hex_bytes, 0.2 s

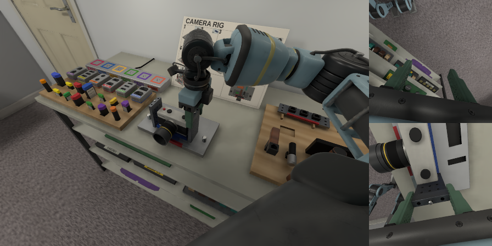R 32 349 356, 1 100 -1, 48 0 88, 60. L -350 197 12, 0 100 0, -100 0 -3, 70. Base. Head -27 47. Camera 467, 0 73 69, 100 0 0

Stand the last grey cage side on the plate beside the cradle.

8018008348008008008C28008008008008008005DB800800800800800
